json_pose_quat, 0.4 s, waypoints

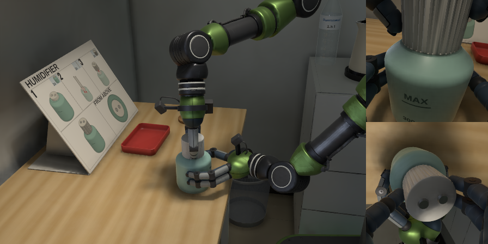R 509 125 124, 1 -28 -96, 5 -96 28, 49, tips 0 -34 145, 12 33 147, -12 32 147. L 508 124 55, 99 -3 -10, -3 -100 0, 82, tips 0 51 145, 12 -48 146, -12 -49 146. Base. Camera 475 941 589, 6 -89 -44, -100 -5 -4
{"right": {"position": [0.509, 0.125, 0.124], "rotation": [0.144, 0.989, 0.025, 0.002], "gripper": 0.049, "thumb": [0.000, -0.034, 0.145], "index": [0.012, 0.033, 0.147], "middle": [-0.012, 0.032, 0.147]}, "left": {"position": [0.508, 0.124, 0.055], "rotation": [0.012, 0.743, -0.012, 0.669], "gripper": 0.082, "thumb": [0.000, 0.051, 0.145], "index": [0.012, -0.048, 0.146], "middle": [-0.012, -0.049, 0.146]}, "base": [0.000, 0.000, 0.000]}

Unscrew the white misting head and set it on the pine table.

{"right": {"position": [0.507, 0.124, 0.125], "rotation": [0.124, 0.850, 0.507, 0.073], "gripper": 0.035, "thumb": [0.000, -0.019, 0.141], "index": [0.012, 0.021, 0.144], "middle": [-0.012, 0.020, 0.145]}, "left": {"position": [0.508, 0.123, 0.055], "rotation": [0.012, 0.743, -0.014, 0.669], "gripper": 0.067, "thumb": [0.000, 0.024, 0.142], "index": [0.012, -0.027, 0.144], "middle": [-0.012, -0.026, 0.144]}}
